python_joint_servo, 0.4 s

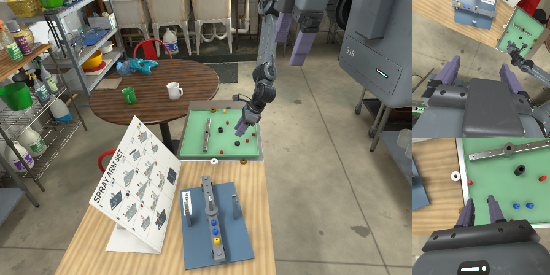R joints 63 71 -124 123 -3 -53 -69, 344 -331 961, 49 -8 -87, -16 -99 -1, 33. L joints 150 25 -97 127 -62 43 -155, 305 25 1454, 15 -13 -98, 1 -99 13, 94. Torso joints 626. Base. Camera 538 587 1687, -4 -78 -63, -99 12 -8
right.servo_j([1.095, 1.248, -2.156, 2.144, -0.052, -0.918, -1.209])
right.gripper.move(0.033)
left.servo_j([2.612, 0.437, -1.693, 2.210, -1.084, 0.749, -2.706])
left.gripper.move(0.094)
torso.move(0.626)
base.move(0.000, 0.000, 0.000)

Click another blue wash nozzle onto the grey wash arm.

right.servo_j([0.954, 1.420, -2.156, 2.053, 0.178, -0.714, -1.417])
left.servo_j([2.613, 0.436, -1.693, 2.209, -1.085, 0.749, -2.707])
